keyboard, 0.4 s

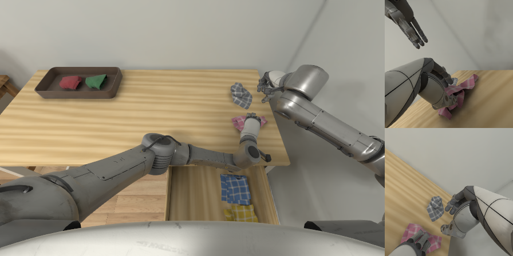R 286 477 484, 0 99 17, 0 -17 99, 36, tips 14 25 134, 25 77 135, 7 77 135, -11 77 131. L 284 649 450, 20 76 61, -23 65 -73, 30, tips 15 -28 134, 25 -73 135, 7 -74 135, -11 -74 131. Base. Head 0 56. Camera 1519, 0 83 56, 100 0 0

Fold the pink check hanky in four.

L> d2 f1 w7
